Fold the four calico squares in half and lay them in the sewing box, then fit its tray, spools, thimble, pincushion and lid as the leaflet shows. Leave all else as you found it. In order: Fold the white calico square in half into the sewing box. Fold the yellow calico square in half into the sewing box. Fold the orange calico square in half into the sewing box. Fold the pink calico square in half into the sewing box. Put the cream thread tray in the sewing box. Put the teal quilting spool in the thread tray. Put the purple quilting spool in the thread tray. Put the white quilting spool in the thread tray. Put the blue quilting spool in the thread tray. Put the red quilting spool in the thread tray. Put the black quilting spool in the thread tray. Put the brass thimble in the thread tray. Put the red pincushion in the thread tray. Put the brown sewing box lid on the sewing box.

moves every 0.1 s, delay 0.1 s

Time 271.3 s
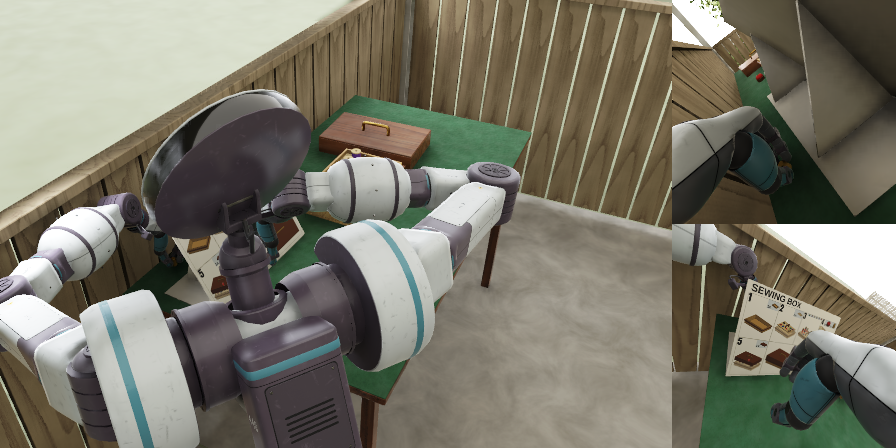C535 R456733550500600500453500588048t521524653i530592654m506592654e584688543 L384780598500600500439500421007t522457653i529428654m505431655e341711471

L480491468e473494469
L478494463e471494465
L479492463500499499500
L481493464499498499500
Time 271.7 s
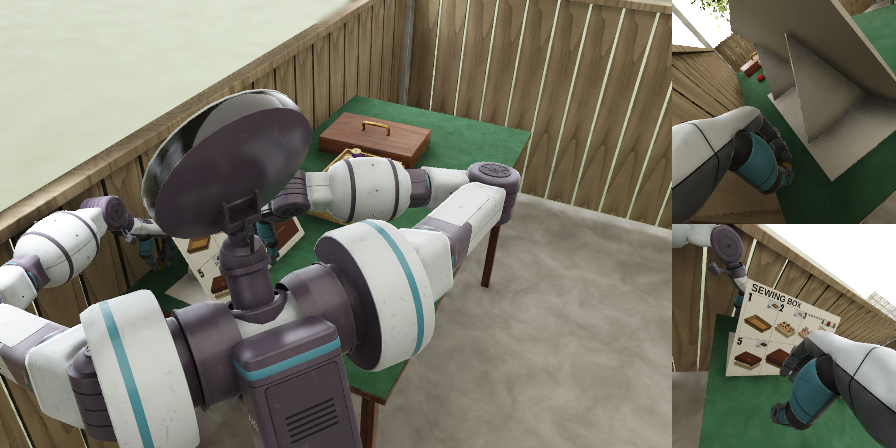C535 R456733550500600500453500588048t521524653i530592654m506592654e584688543 L376775586500600501439500421007t522457653i529428654m505431655e331708459

L482491466
L484491466499499500500
L485490465499497500500e481490466
L488487465499492500500e481487464
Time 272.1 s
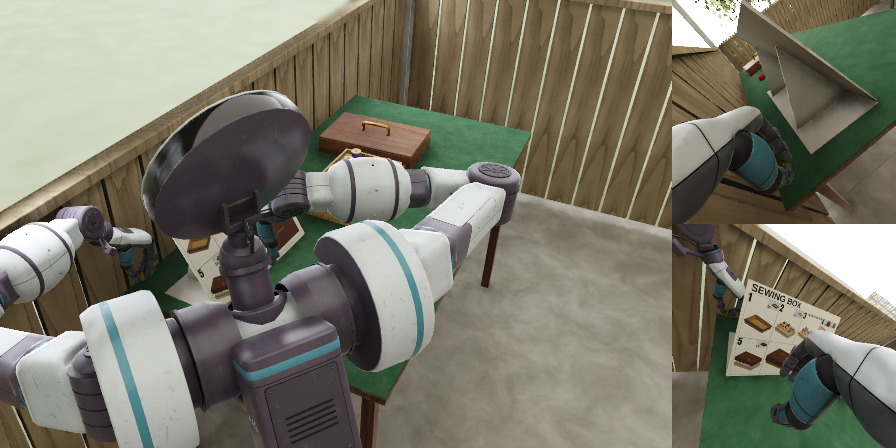C535 R456733550500600500453500588048t521524653i530592654m506592654e584688543 L369771571500600500441500419007t522457653i529428654m505431655e321707443

L490484466500487499500e482487462
L492483465500484499500
L493481466499484500500
L494481467499484500500
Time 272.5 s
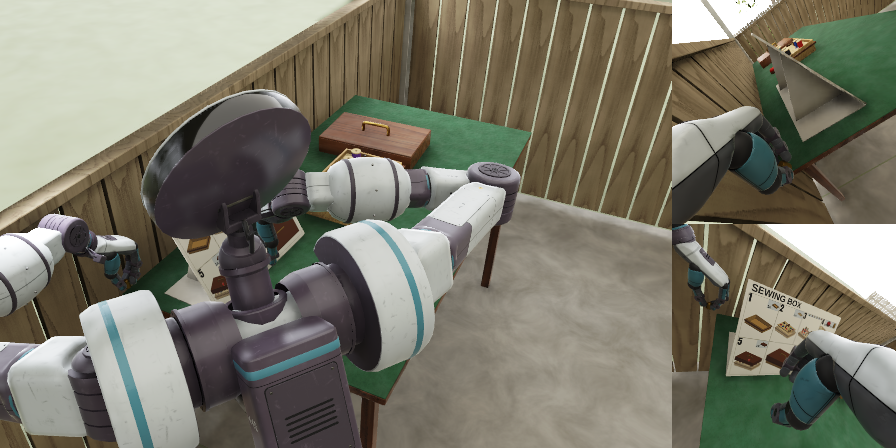C535 R456733550500600500453500588048t521524653i530592654m506592654e584688543 L364765556500600501456501410007t521457653i529428654m505431655e313701426

L495482469499484500500
L496484471499483499500t501494499i500504499m501503498
L497486473500483500500
L498487475500484500500
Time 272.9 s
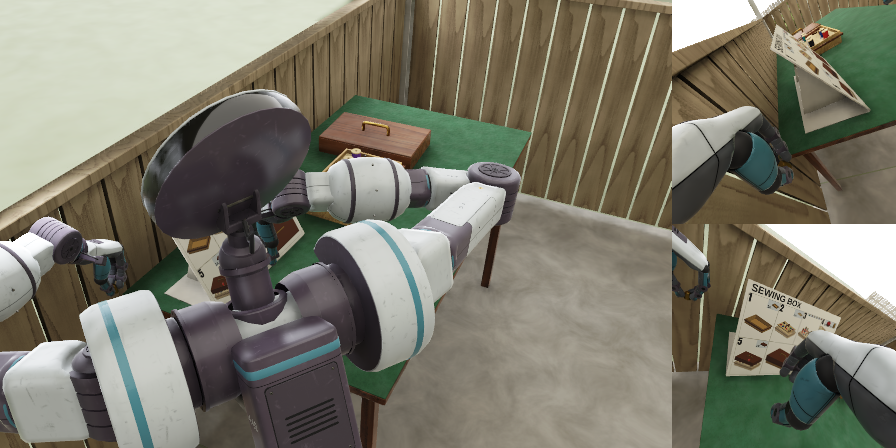C535 R456733550500600500453500588048t521524653i530592654m506592654e584688543 L362757542501600500480500402007t522457653i529428654m505431655e309697412

L499488476499484500500e496492481
L500490477499484500500
L500491478499484500500
L501491479499484500500
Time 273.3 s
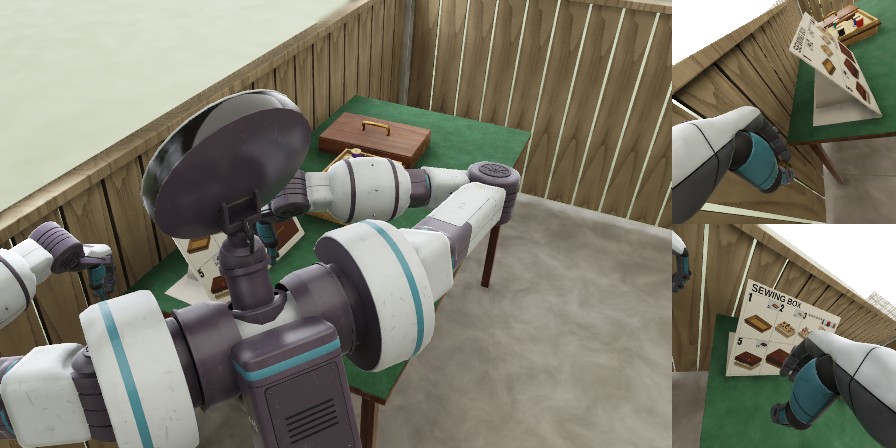C535 R456733550500600500453500588048t521524653i530592654m506592654e584688543 L361752531500600501505501400007t522457653i530428654m506431654e307694403

L502491479500484500500
L503492480500484500500
L503494482499484500500
L504495486499485501500
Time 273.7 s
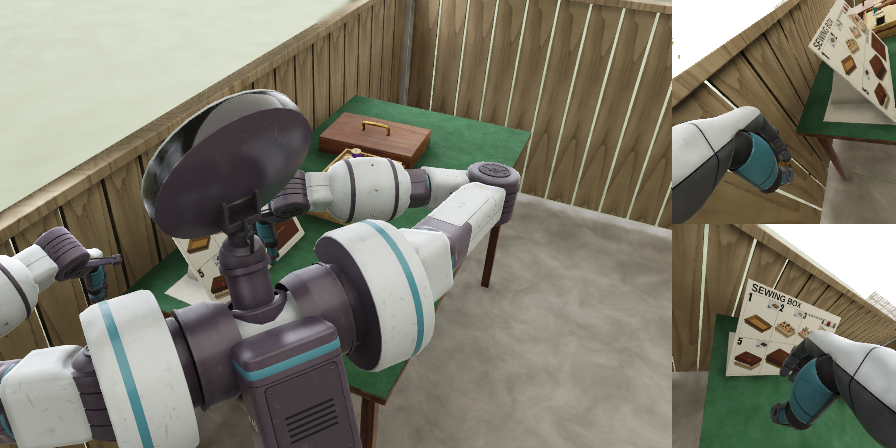C535 R456733550500600500453500588048t521524653i530592654m506592654e584688543 L362748522501600501529501404007t522457653i530428654m506431654e307694398

L504497490499488501500e500499506
L503498493499492500500
L501499496499496500500
L501500498499498500500
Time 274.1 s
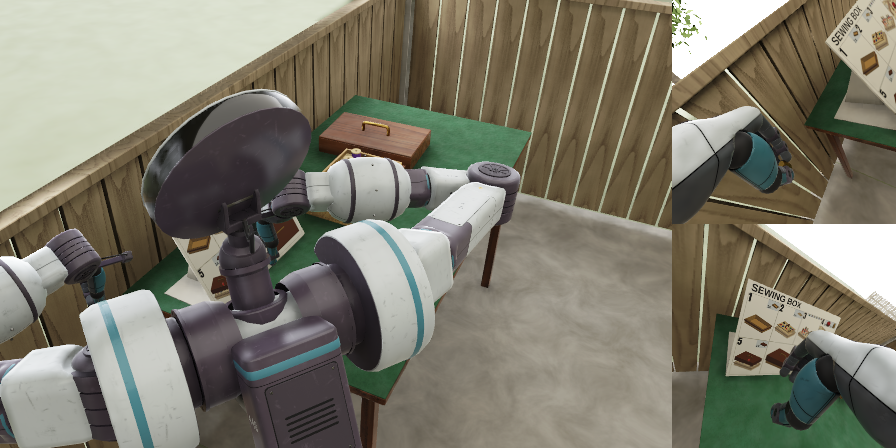C535 R456733550500600500453500588048t521524653i530592654m506592654e584688543 L363746517501600501546501411007t522457653i530428654m506431654e307694398

hold
hold
hold
B498498502
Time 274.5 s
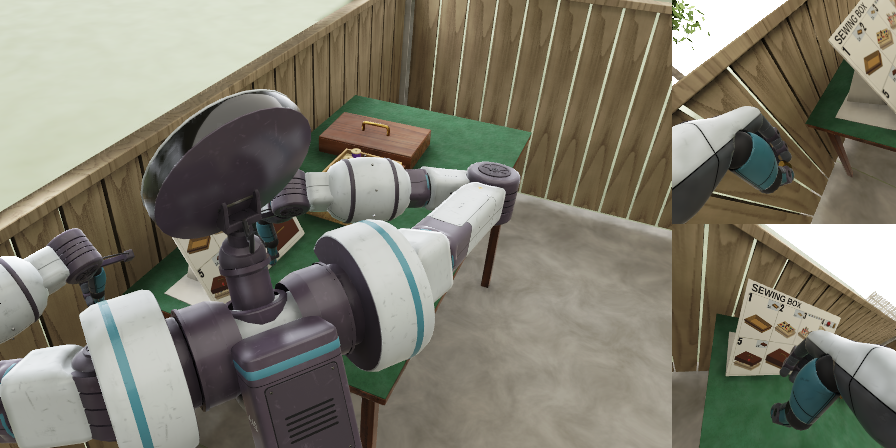C535 R456733550500600500453500588048t521524653i530592654m506592654e584688543 L363746517501600500548500412007t522457653i530428654m506431654e307694399

B494494509
B489489519
B483484528
B478478536
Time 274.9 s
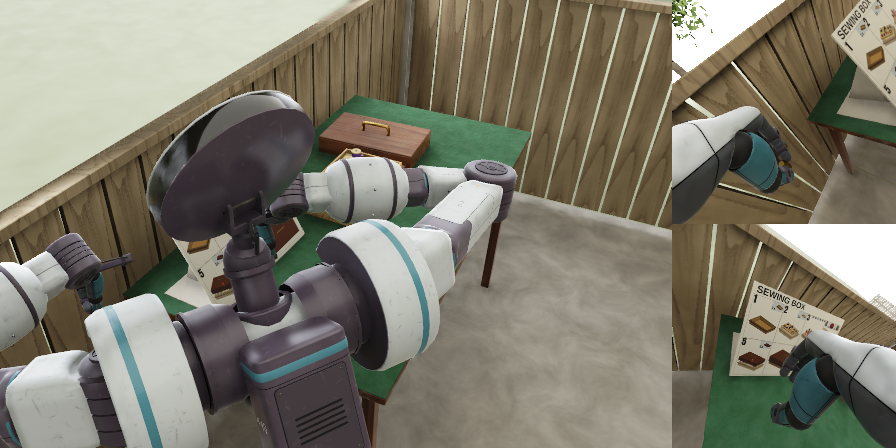C535 R455733548501600500449500586048t521524653i530592654m506592654e583688545 L363746511501600500551500414007t522457653i530428654m506431654e311694394

B473473544
B469469551
B467466556
B465463559
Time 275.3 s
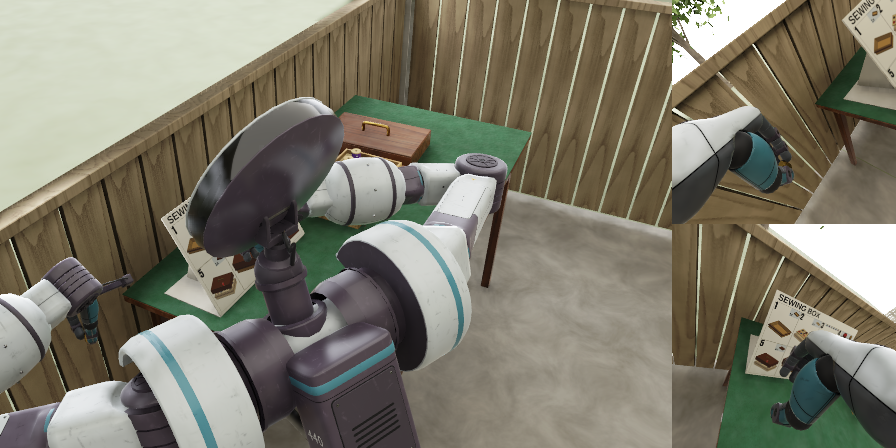C535 R452733538501600500438500578048t521524653i530592654m506592654e579688553 L366746489501600500563500422007t522457653i530428654m506431654e329694368

B464462561
L501500501 B464462562
B465463561
B466464558
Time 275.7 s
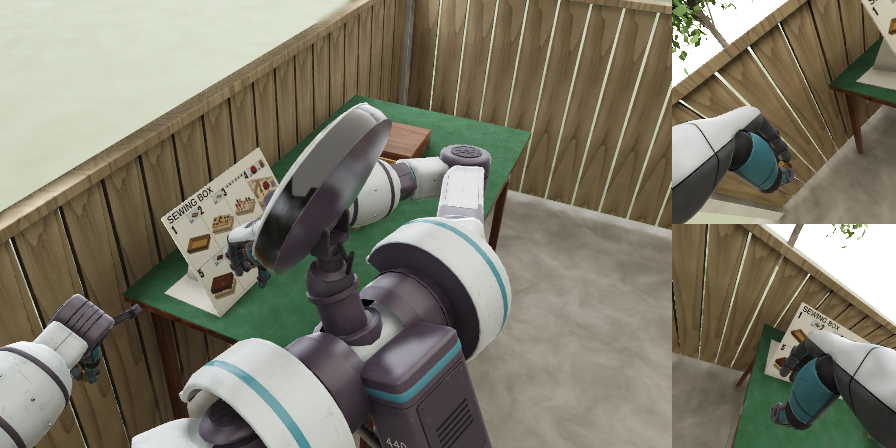C535 R450733526500600500424500566048t521524653i530592654m506592654e572688564 L375746462501600501576500435007t522457653i530428654m506431654e360694335

B468467554
B472471548
B476475541
L498501500499500500500 B480480533
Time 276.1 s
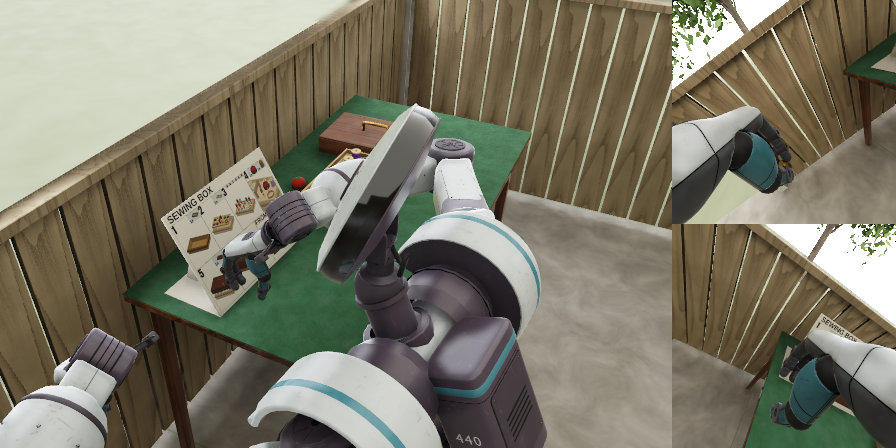C535 R450733515500600500415500553048t521524653i530592654m506592654e564688572 L386746440500600501585500448007t522457653i530428654m506431654e392694312

B485486525
B491492515
hold
L498502500 B500499501
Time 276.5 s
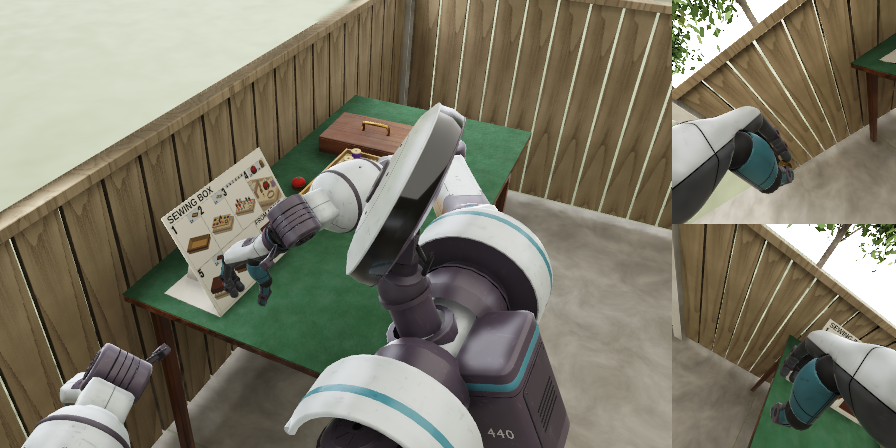C535 R450733511500600500412500547048t521524653i530592654m506592654e560688575 L391746432500600500588500453007t522457653i530428654m506431654e409694303

B500498500
B500496500
B500495500
B500493500
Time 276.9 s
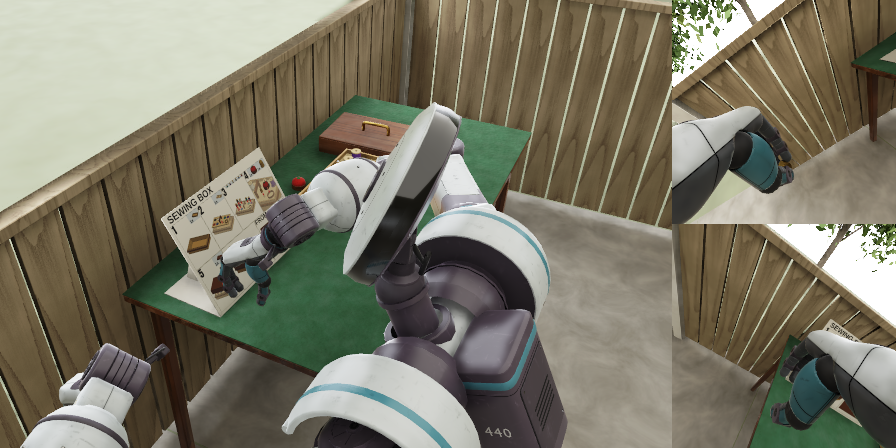C535 R450733511500600500412500547048t521524653i530592654m506592654e560688576 L391746432500600500588500453007t522457653i530428654m506431654e409694304

Lt499493498m500502500 B500492500
B500491500
B500490500
B500488500
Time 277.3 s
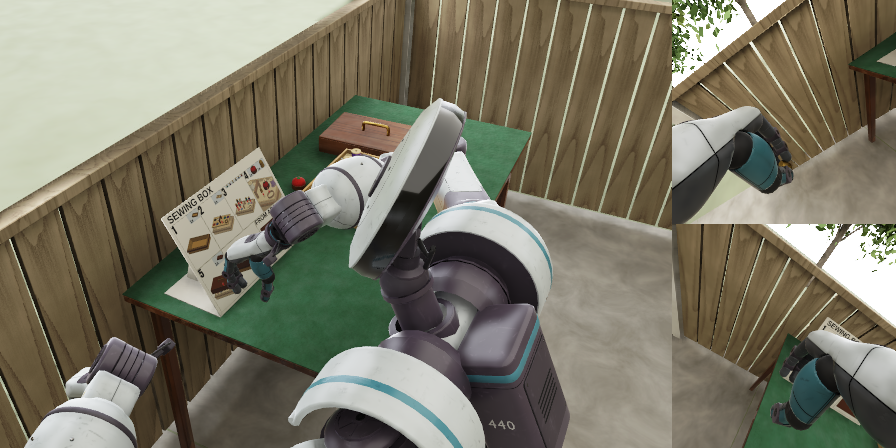C535 R452733514500600500412500547048t521524653i530592654m506592654e561688579 L393746435500600500588500453008t521457653i530427654m506430655e410694306

B500487500
B500486500
B500484499
B500483499
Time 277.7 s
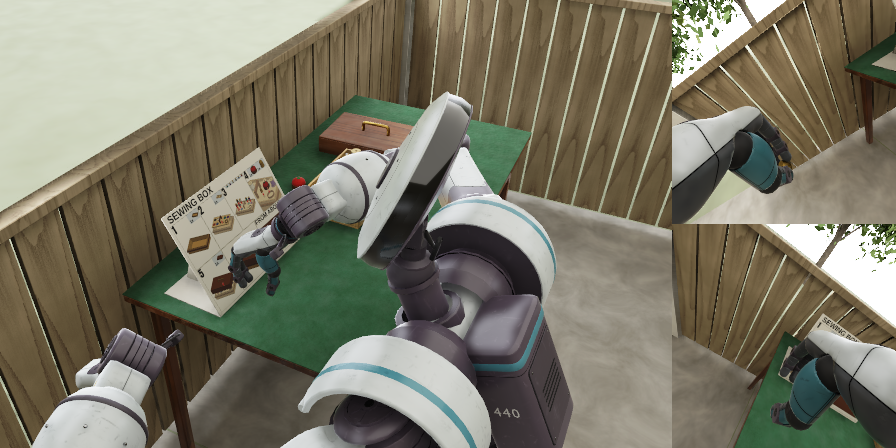C535 R455733520500600500412500547048t521524653i530592654m506592654e564688584 L396746441500600500588500453008t521457653i530427654m506430655e413694311

B500482500
B500481500
B500479500
B500478500
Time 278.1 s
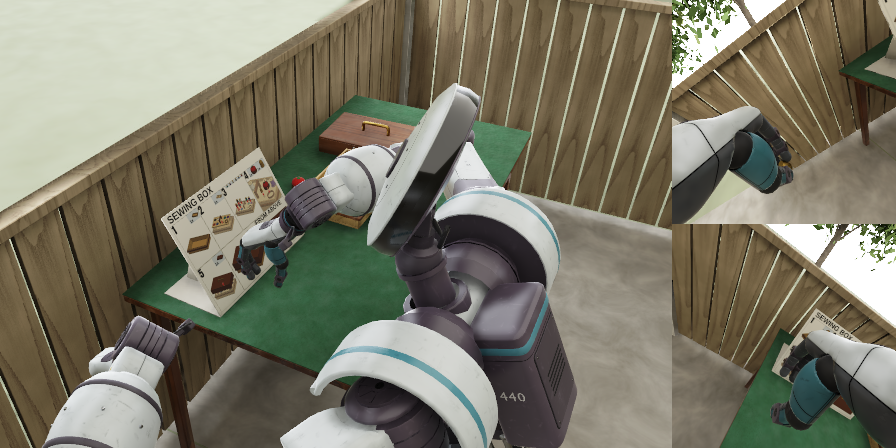C535 R459733527500600500412500547048t521524653i530592654m506592654e568688591 L400746448500600500588500453008t521457653i530427654m506430655e417694318

B500477500
B500476499
B501475499
Lt501494498m500504498 B501474500
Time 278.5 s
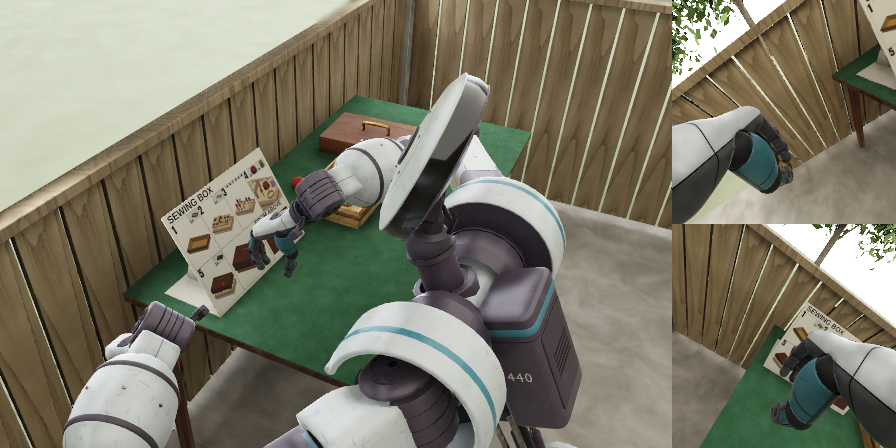C535 R464733536500600500412500548048t521524653i530592654m506592654e573688600 L404746457500600500588500453008t521457653i530427654m506430655e421694327

B500472500
B500471499
B500471499
B500470500
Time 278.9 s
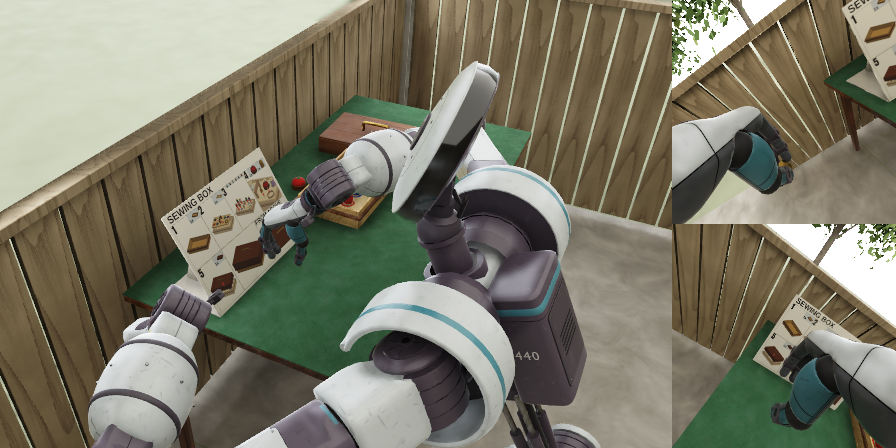C535 R469733547500600500412500548048t521524653i530592654m506592654e579688610 L410746468500600500588500453007t522457653i530427654m506431655e427694338

B500469500
B500468499
B501467499
B501466500
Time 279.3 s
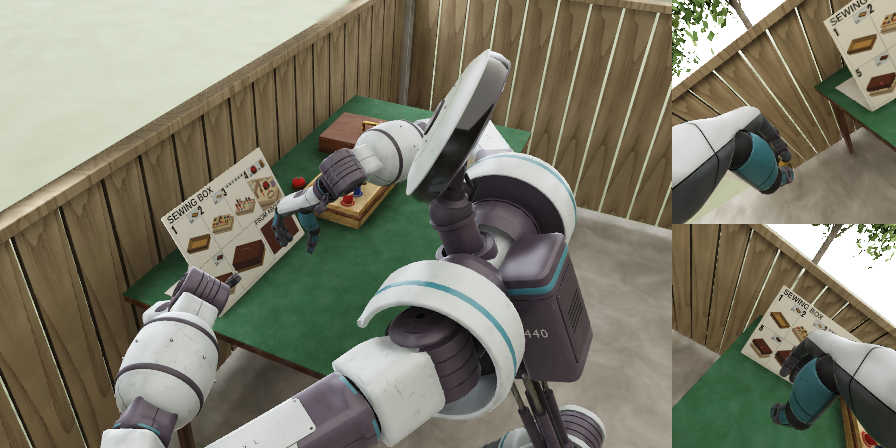C535 R476733559500600500412500548048t521524653i530592654m506592654e585688622 L416746481500600500588500453007t522457653i530427654m505431655e433694350

B500465500
B500464499
B500464499
B500463500
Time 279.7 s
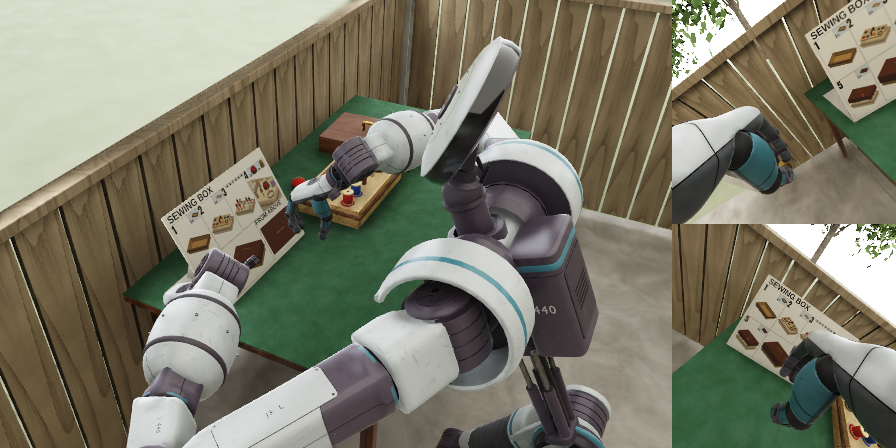C535 R483733573500600500412500548048t521524653i530592654m506592654e593688635 L424746495500600500588500453007t522457653i530427654m505431655e440694364

B500462500
B501462499
B501462499
B500461499
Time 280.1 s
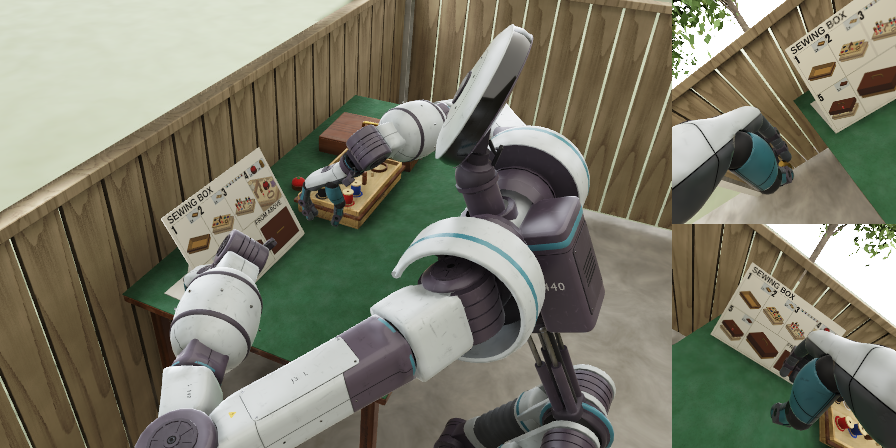C535 R491733588500600500412500548048t521524653i530592654m506592654e600688650 L432746509500600500588500453007t522457653i530427654m505431655e447694379

B500460500
B500460500
B501460499
B501460499
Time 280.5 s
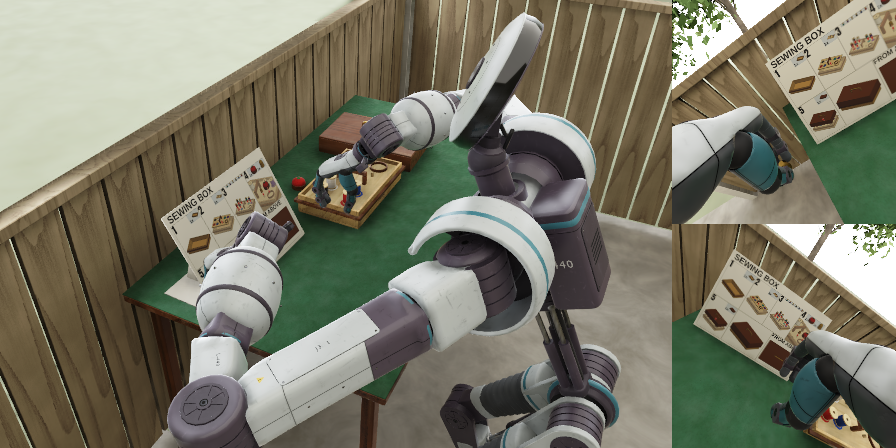C535 R500733603500600500412500548048t521524653i530592654m506592654e609688665 L440746525500600500588500452007t522457653i530427654m505431655e455694394

B500459499
B500459500
B500459500
B500459499
